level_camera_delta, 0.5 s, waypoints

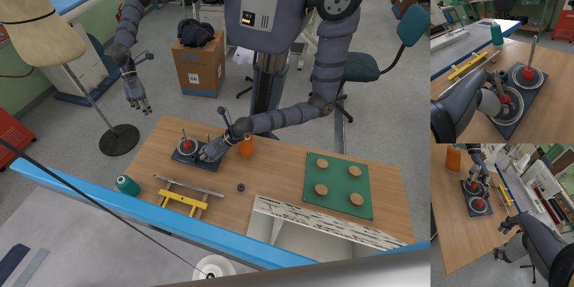R -336 587 644, 0 100 0, 37 0 -93, 42, tips 15 18 124, 24 75 125, 6 75 125, -10 40 66, -22 39 60. L -78 712 485, -29 89 36, 77 0 63, 40, tips 24 -17 125, 24 -72 125, 6 -72 125, -10 -40 66, -21 -39 59. Base. Camera 758, -5 80 59, 100 6 0

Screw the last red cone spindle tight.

R502499500500501500501t500500500r500500500l501500499 L516498500493500495496t489495499i500499500m500499499r500500500l500500500 B500500501
